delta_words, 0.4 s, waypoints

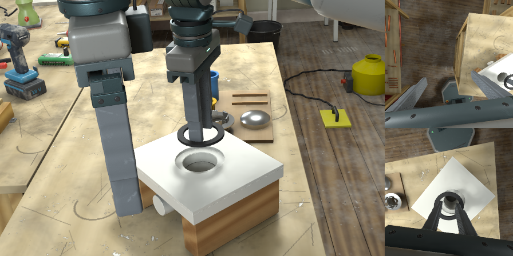R -19 442 772, 1 100 1, -37 1 -93, 37. L -94 283 433, 0 100 0, -18 0 98, 128. Base. Camera 613, -4 50 87, 100 8 0

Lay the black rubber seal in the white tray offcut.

R left 3 down 33 near 11 tipnear 1 open 2 L away 1 B500500500
